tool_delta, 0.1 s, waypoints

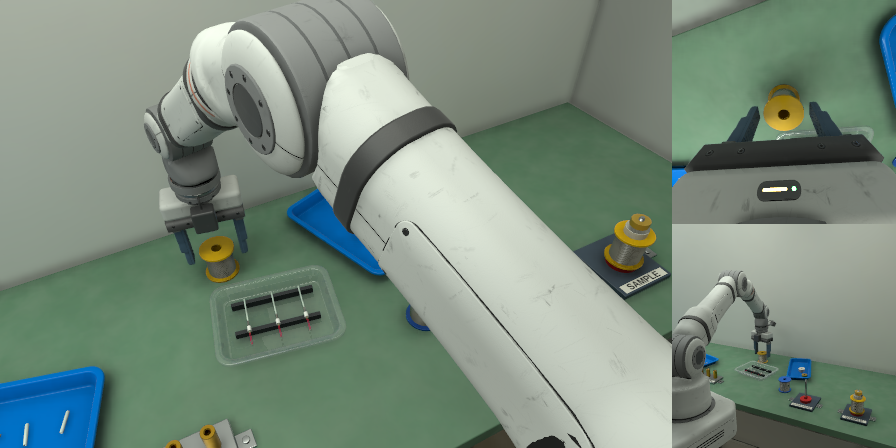R -216 559 558, 0 100 1, 97 0 26, 72. Base. Camera 608, -3 68 74, 100 5 0

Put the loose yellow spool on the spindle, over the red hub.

R500500500500499500477 B499500500
